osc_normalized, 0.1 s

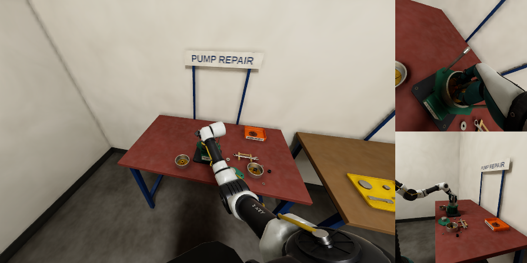R 636 -344 136, 3 -3 -100, 98 -21 4, 16, tips 14 32 124, 24 62 125, 5 65 125, -11 42 56, -22 41 51. Base. Camera 73 -37 733, 73 -30 -62, -38 -92 0

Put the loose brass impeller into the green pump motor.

[0.000, 0.000, 0.000, 0.000, 0.000, 0.000, 0.61, 0.000, 0.000, 0.000, 0.000, 0.000, 0.000, 0.000, -0.014, 0.000, 0.000, 0.000, 0.000, 0.000, 0.000, 0.000, 0.000, 0.000, 0.000]
